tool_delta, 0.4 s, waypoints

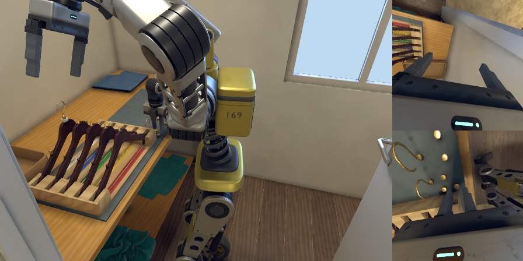R -178 717 1097, 0 100 0, 96 0 -29, 24. L -276 208 523, -22 92 -33, -21 -37 -90, 110. Base. Camera 1166, 0 56 83, 100 0 0

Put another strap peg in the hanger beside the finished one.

R500497542 L500500500 B500500500
